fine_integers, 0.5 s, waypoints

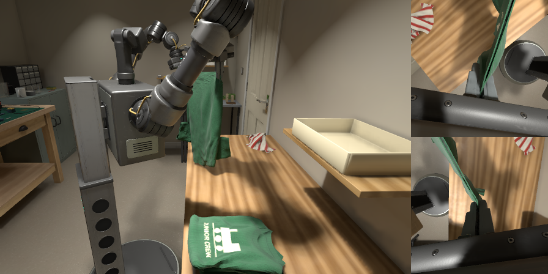R 396 -147 488, 25 26 -93, 96 -22 20, 3. L 391 141 439, 25 -33 -91, -96 -16 -21, 3. Base. Camera -172 -943 566, 51 79 -34, 85 -53 2
39637,-14730,48755,-23554,-19412,-5663,257,39115,14095,43903,22437,-19716,6400,287,0,0,0

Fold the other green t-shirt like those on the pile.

38821,-15084,48696,-21787,-22510,-5232,0,38888,14793,45705,21896,-22414,5248,0,1,0,1
